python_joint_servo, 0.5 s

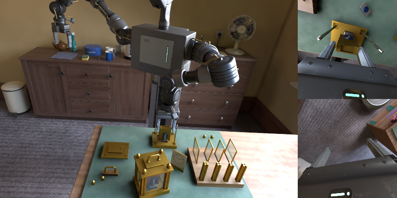R joints 4 131 -3 112 -74 38 115, 334 -554 407, 0 0 -100, 0 100 0, 110. L joints 99 31 -120 132 -66 -10 36, 383 223 113, 0 0 -100, 50 -87 0, 69. Torso joints 753. Base. Camera 1179 514 765, -77 -39 -50, -49 87 7
right.servo_j([0.067, 2.283, -0.045, 1.950, -1.298, 0.666, 2.003])
right.gripper.move(0.110)
left.servo_j([1.729, 0.544, -2.088, 2.299, -1.154, -0.179, 0.632])
left.gripper.move(0.069)
torso.move(0.753)
base.move(0.000, 0.000, 0.000)

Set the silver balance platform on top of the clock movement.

right.servo_j([0.064, 2.285, -0.045, 1.944, -1.298, 0.669, 1.999])
left.servo_j([1.910, 0.494, -2.005, 2.245, -1.183, 0.070, 0.650])
torso.move(0.752)
